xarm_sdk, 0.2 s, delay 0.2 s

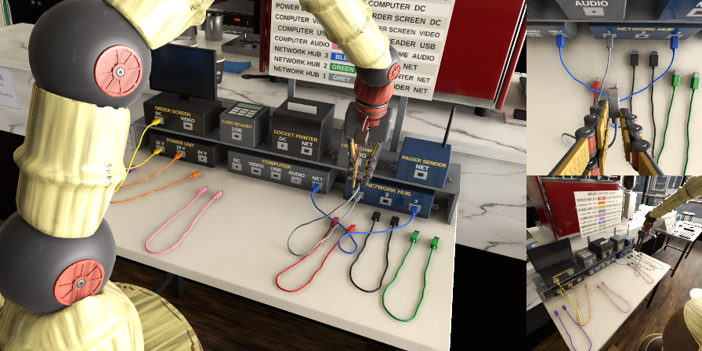R 699 19 173, 16 9 -98, 45 -89 -1, 14. Base. Camera -83 -434 682, 62 60 -51, 71 -70 3
arm.set_servo_cartesian([698.6, 19.0, 173.2, -179.5, -10.5, 26.5])
arm.set_gripper_position(89)
base.move(0.0, 0.0, 0.0)

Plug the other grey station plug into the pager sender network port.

arm.set_servo_cartesian([777.2, -46.4, 167.7, -180.0, -10.8, 24.2])
arm.set_gripper_position(0)
